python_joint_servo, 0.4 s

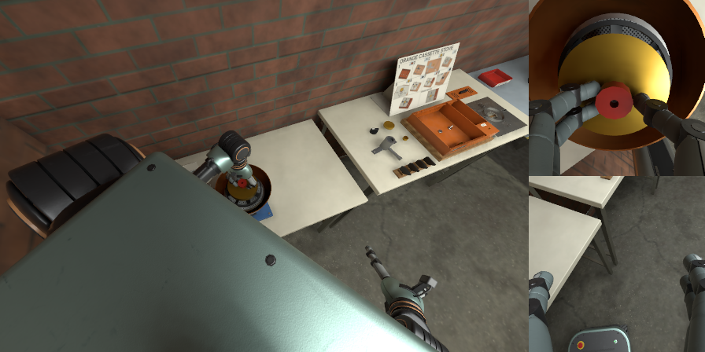R joints -45 -6 141 0 -50 89, 347 -228 312, 71 -1 -70, -7 -100 -6, 126, tips 0 -75 145, 12 74 147, -12 74 147. L joints -15 22 119 22 -103 112, 333 310 234, 0 0 -100, 20 -98 0, 32, tips 0 25 146, 12 -24 147, -12 -24 146. Torso joints 933. Base. Camera 104 39 916, 39 29 -87, 59 -81 0
right.servo_j([-0.792, -0.110, 2.461, -0.007, -0.879, 1.557])
right.gripper.move(0.126)
right.move_thumb(0.000, -0.075, 0.145)
right.move_index(0.012, 0.074, 0.147)
right.move_middle(-0.012, 0.074, 0.147)
left.servo_j([-0.260, 0.388, 2.085, 0.386, -1.789, 1.962])
left.gripper.move(0.032)
left.move_thumb(0.000, 0.025, 0.146)
left.move_index(0.012, -0.024, 0.147)
left.move_middle(-0.012, -0.024, 0.146)
torso.move(0.933)
base.move(0.000, 0.000, 0.000)

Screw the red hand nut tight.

right.servo_j([-0.792, -0.108, 2.461, -0.007, -0.879, 1.559])
left.servo_j([-0.262, 0.390, 2.087, 0.388, -1.789, 1.691])
left.gripper.move(0.012)
left.move_thumb(0.000, 0.008, 0.139)
left.move_index(0.012, -0.012, 0.143)
left.move_middle(-0.012, -0.012, 0.143)
